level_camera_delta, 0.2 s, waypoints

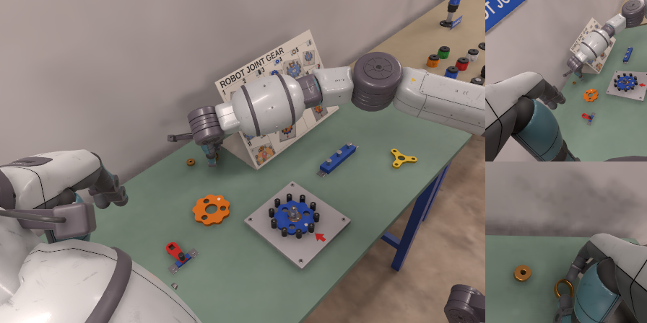R -165 793 840, 0 100 1, 4 -1 100, 15, tips 25 33 133, 26 81 136, 9 54 87. L -196 342 229, 0 100 0, 8 0 -100, 119, tips 21 14 152, 30 -130 154, 6 -130 154. Base. Camera 820, -7 70 71, 100 9 0

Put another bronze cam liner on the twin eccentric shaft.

R524488455500482500486t499506498i501492497m500500496 L500500500t500500500 B500500500
